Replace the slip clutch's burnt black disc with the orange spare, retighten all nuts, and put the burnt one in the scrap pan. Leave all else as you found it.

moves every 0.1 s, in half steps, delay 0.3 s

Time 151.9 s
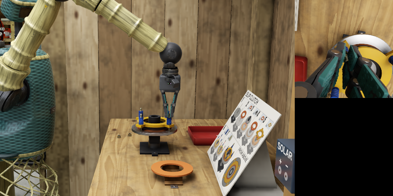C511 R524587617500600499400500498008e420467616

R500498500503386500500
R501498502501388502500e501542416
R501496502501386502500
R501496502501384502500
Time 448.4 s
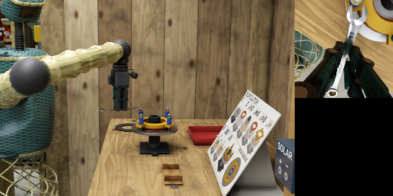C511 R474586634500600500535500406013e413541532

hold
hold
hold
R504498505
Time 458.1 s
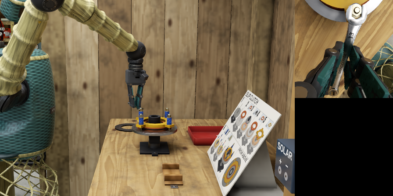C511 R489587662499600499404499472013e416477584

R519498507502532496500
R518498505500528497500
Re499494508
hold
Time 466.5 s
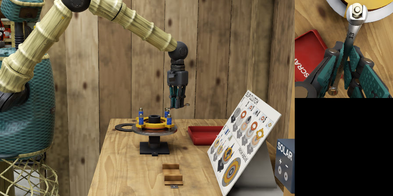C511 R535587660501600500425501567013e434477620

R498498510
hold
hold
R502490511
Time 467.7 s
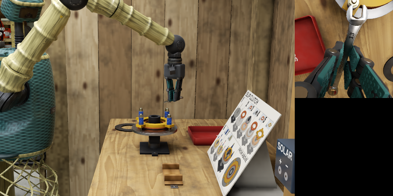C511 R530580666501600500409501541013e430475618

R463518503500452500500e498514462
R481512503501476502500e503508482
hold
hold
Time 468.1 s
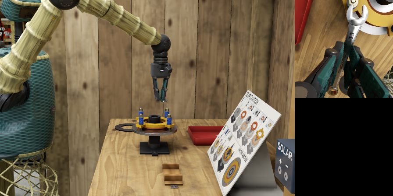C511 R515581667501600500402501478013e426475602

R500500500
hold
hold
hold
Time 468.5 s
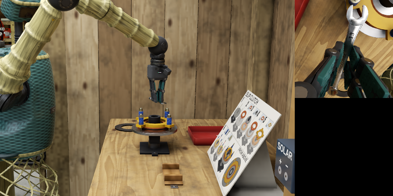C511 R513582667500600500405500468013e426476600

R500500500
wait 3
R502512499
R503524497
R508526493
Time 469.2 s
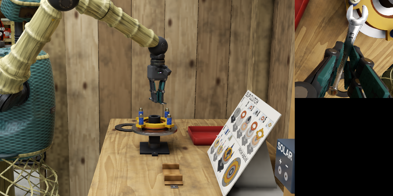C511 R513583667500600500405500468013e426476600

R508516491
R509506489
R508502488
R505500493
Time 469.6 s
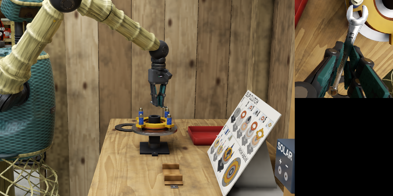C511 R514587666500600500405500468013e427478600

hold
R500498500
hold
hold
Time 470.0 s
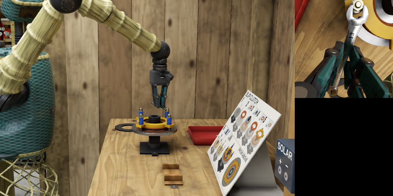C511 R516588664500600500405500468013e428478599

R503500497
R505500493
R510500496500510500500e505504503
R518500503500526500500e509500519
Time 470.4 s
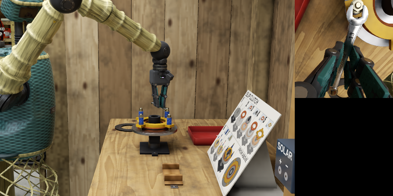C511 R516587664500600500405500468013e428478599

R524500506500536500500e509496532
R529498506502544499500e508494533
R530500503500546497500e506494534
R528500502500546497500e508494533
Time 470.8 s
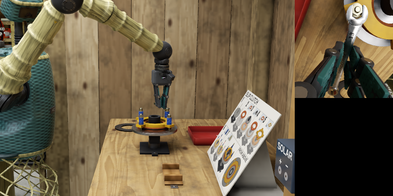C511 R518587663499600500403499478013e429479600

R530500500500546497500
R530500498500546497500
R524500497500536497500
hold
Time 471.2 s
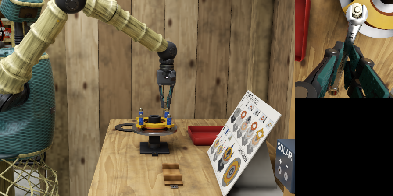C511 R523587664499600500400499505013e431478606

hold
R517498495500528497500
R527500492500544497500e503494527
R530500489499550496500e504496529
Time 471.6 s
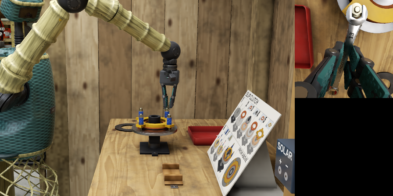C511 R526587664499600500402499520013e432478611

R529500488497550497500
R529500485497550497500
R525500483497548497500
R518500487497536497500
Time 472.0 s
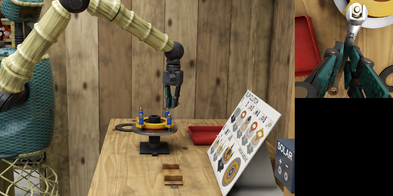C511 R530587662499600501409498542013e433478614

hold
hold
R512500489497526497500
R515500487497534497500
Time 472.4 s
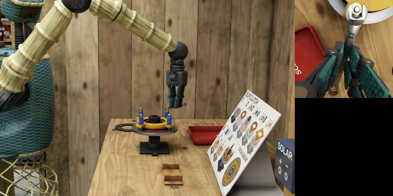C511 R534587661498600501419498559013e434478619

R512500487497528497500e495488531
hold
R505500493
hold
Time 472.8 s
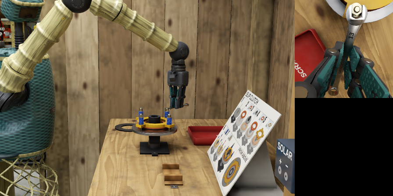C511 R535587660499600501425498566013e435478620

hold
R500500497499506498500
R497500500499498498500
R491500502499490498500
R488500505499484498500
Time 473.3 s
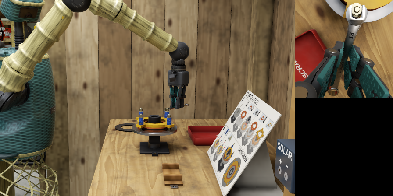C511 R535587660499600501426499567014e434477622

hold
R498498504
R502500511
R504500520
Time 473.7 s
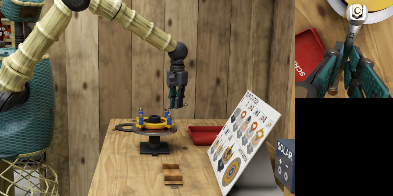C511 R534587660500600500421500561013e433476621

R503498516
R501498507500500500500
hold
hold
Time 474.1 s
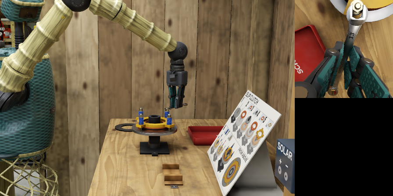C511 R534588662500600500420500560013e434476623

R504490510e501502502
R504478520500498500500e501500504
R488468516500480500500e489492491
R466462506500458500500e477486467
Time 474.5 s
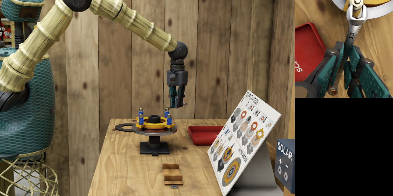C511 R535588663500600500420500560013e434476623

R443468499500430500500e467486441
R429480498500410500500e467492423
R425494502501404502500e471500419
R429504501500410503500e479508425
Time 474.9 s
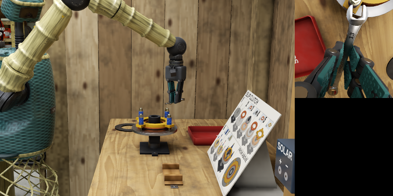C511 R532582666500600500412500547013e432475621

R445512501500432503500e488514441
R463518500501454502500
R483514502501476502500
hold
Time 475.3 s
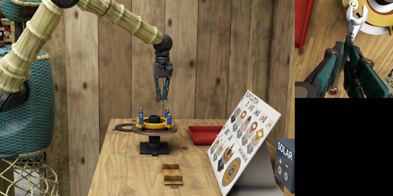C511 R517580666501600500402500481013e425474604

hold
hold
R502514499499502498500
R503526497499504498500
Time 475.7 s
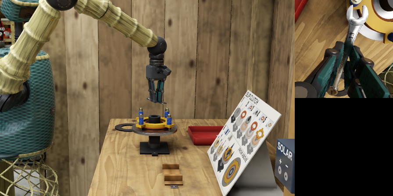C511 R512582666500600500408500460013e425476599

R506526495
R508516491500502500500
R508506488
R508502488
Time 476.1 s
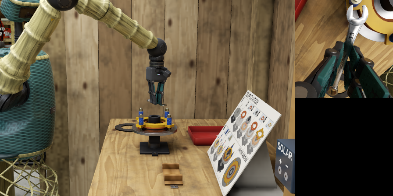C511 R512585666500600500408500462013e425476600

R506500492
Re503506495
hold
hold
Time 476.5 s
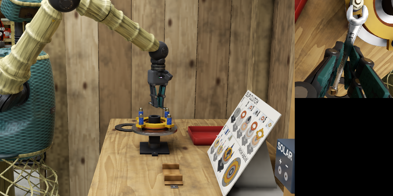C511 R514587664500600500407500462013e427478599

R502498499
R505498496500504500500
R514498498500518500500
R521500503500530500500
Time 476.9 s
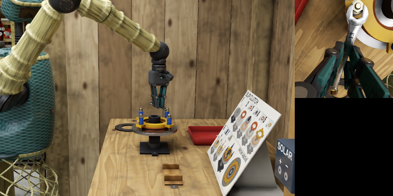C511 R514588663500600500408500462013e427478598

R517500501499524498500
hold
hold
R517500501502524499500
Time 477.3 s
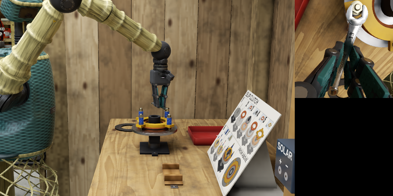C511 R516587663499600499405499469013e428478601

R523500501500532497500e505496517
R520500501500526497500e503496513
hold
hold
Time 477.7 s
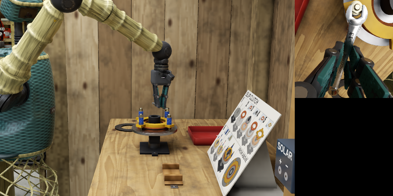C511 R517587663499600500403499474013e429478603

hold
R517500498502524496500
R523500499502532496500
R520500498500528497500
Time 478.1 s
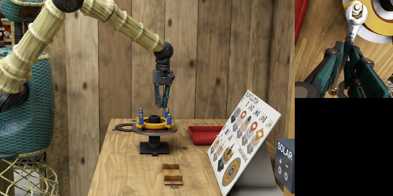C511 R518587664498600499402498480013e429478604

R514500498
hold
hold
R519500497500524497500
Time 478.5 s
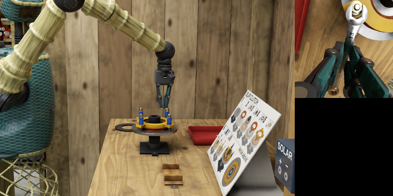C511 R520587664498600500401498490013e430477606

R524500497500534497500
R519500497499528496500
hold
R513500497500518494500
hold
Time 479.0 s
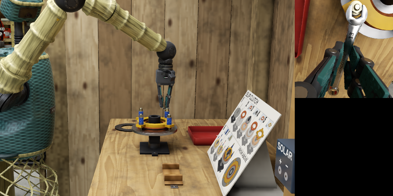C511 R521587664498600500400498497014e431477608

hold
R516500497500522494500
R517500495500524494500
hold
R517500495499524496500
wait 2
